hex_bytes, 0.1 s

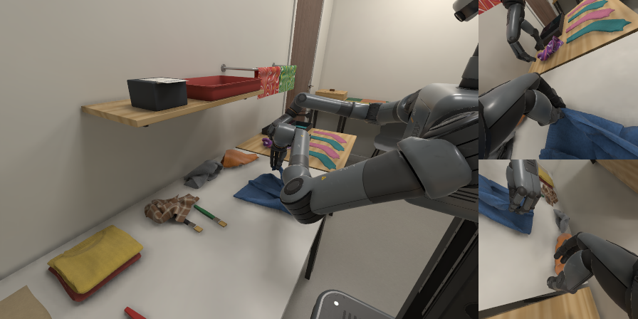R 219 398 1083, -7 100 5, -92 -4 -40, 40, tips 17 19 123, 26 75 124, 6 76 125, -15 75 121. L 189 449 870, -4 100 2, -8 1 -100, 0, tips 13 -37 123, 24 -50 125, 6 -53 127, -13 -47 121. Base. Camera 1317, 1 43 90, 100 -2 0

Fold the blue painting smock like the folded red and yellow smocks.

80080080080080080095B80080080080080080080080080080080080076785381B81D7D07D8FFF800800800800800800800800800800800800800800800
